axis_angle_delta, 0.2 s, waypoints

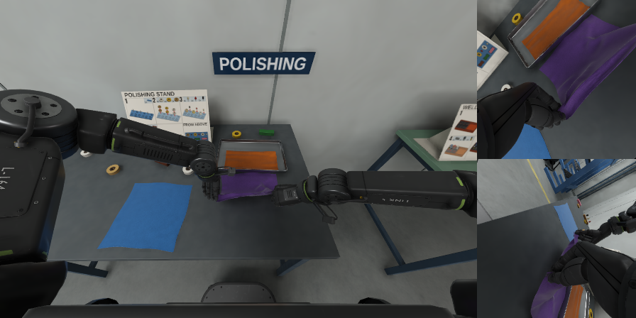R 388 -142 117, 34 -2 -94, -5 100 -4, 0, tips 12 35 105, 19 42 106, 4 41 107, -11 40 103, -19 43 93. L 411 81 112, -54 0 -84, -84 1 54, 0, tips 16 -38 104, 19 -48 107, 4 -35 103, -11 -38 102, -23 -40 91. Base. Head 0 48. Camera 133 -1 628, 67 0 -74, 0 -100 0

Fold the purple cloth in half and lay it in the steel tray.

right position: -2.7 0.0 -2.4; rotation: 0.23 -0.95 -0.21 2.4; thumb: 0.1 1.6 -0.6; index: -0.2 -0.7 -0.2; middle: 0.0 -0.6 -0.3; ring: 0.0 -0.2 -0.1; little: -0.4 -0.4 -0.1
left position: -2.4 0.3 -2.5; rotation: 0.06 0.98 -0.18 5.1; thumb: -0.2 -1.2 -0.5; index: -0.2 1.2 -0.4; middle: 0.0 0.0 0.0; ring: 0.0 0.0 0.0; little: 0.0 0.0 0.0
base: 0.0 0.0 0.0
